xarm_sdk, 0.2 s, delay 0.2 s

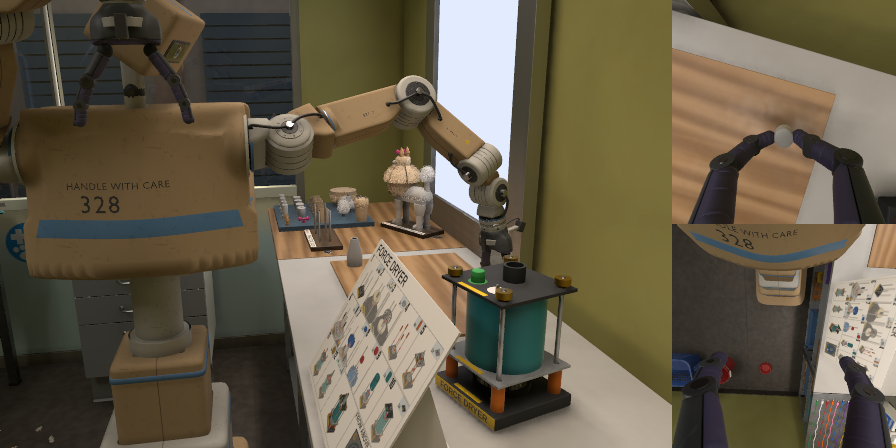R 281 45 524, 0 0 -100, 0 100 0, 126, tips 0 -74 146, 0 74 147. L -38 776 89, -7 20 -98, 95 30 0, 17, tips 0 17 145, 0 -17 146. Base. Camera 1141 190 576, -95 16 -26, 17 99 -2
right.set_servo_cartesian([281.1, 45.4, 523.7, -179.8, 0.1, -180.0])
right.set_gripper_position(850)
right.move_thumb(0.0, -74.4, 146.1)
right.move_index(0.0, 73.6, 146.7)
left.set_servo_cartesian([-38.2, 775.8, 88.8, -179.9, -12.4, 107.6])
left.set_gripper_position(115)
left.move_thumb(0.0, 17.0, 145.5)
left.move_index(0.0, -16.7, 145.8)
base.move(0.0, 0.0, 0.0)

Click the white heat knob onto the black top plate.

right.set_servo_cartesian([281.7, 45.7, 523.4, -179.8, 0.1, -180.0])
left.set_servo_cartesian([22.5, 744.8, 163.0, -179.6, -11.9, 112.0])
left.set_gripper_position(17)
left.move_thumb(0.0, 3.5, 139.9)
left.move_index(0.0, 4.1, 136.6)
base.move(-0.1, 0.0, 0.0)
